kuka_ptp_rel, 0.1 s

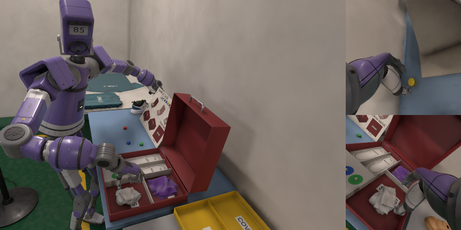R joints 47 67 -40 96 89 -52 -34, 461 -311 119, -1 0 -100, 68 74 -1, 70, tips 15 4 125, 23 89 126, 6 90 126, -10 40 66. L joints 58 78 -77 51 151 -39 -95, 399 616 54, 7 16 -98, -88 47 1, 45, tips 15 -17 124, 24 -77 125, 7 -77 125, -10 -40 66. Torso joints 494. Base. Camera 728 -969 806, -15 89 -44, 97 21 10

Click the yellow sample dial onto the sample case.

R: PTP_REL {A1 -0.06, A2 -0.01, A3 -0.02, A4 -0.04, A5 0.02, A6 0.04, A7 -0.05}
R: GRIP(70.4)
L: PTP_REL {A1 -1.93, A2 -1.58, A3 2.06, A4 -2.07, A5 0.03, A6 -0.40, A7 -1.10}
L: GRIP(34.9)
